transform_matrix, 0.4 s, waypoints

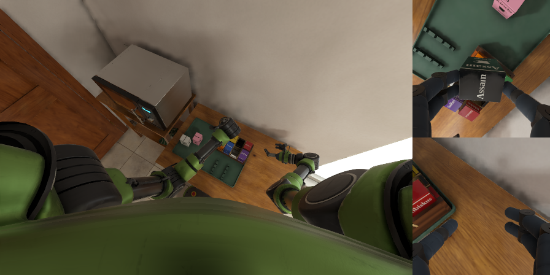R 455 -403 104, 66 30 -69, 42 -91 0, 66, tips 0 -42 145, 12 41 146, -12 41 146. L 468 -64 221, 0 1 -100, 99 12 0, 56, tips 0 37 145, 12 -36 146, -12 -36 147. Base. Head 5 66. Camera 92 3 1017, 40 4 -91, 9 -100 0
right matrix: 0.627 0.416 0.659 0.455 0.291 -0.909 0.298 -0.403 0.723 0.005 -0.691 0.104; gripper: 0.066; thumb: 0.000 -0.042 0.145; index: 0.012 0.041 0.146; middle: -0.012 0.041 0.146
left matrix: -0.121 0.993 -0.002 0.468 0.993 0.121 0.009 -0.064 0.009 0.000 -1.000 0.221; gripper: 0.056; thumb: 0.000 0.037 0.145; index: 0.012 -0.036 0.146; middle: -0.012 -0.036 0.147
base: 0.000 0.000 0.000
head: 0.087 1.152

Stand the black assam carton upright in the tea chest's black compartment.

right gripper: 0.067; middle: -0.012 0.040 0.146
left matrix: 0.352 0.936 -0.001 0.485 0.936 -0.352 0.004 -0.182 0.003 -0.002 -1.000 0.213; gripper: 0.041; thumb: 0.000 0.032 0.145; index: 0.012 -0.031 0.146; middle: -0.012 -0.031 0.146
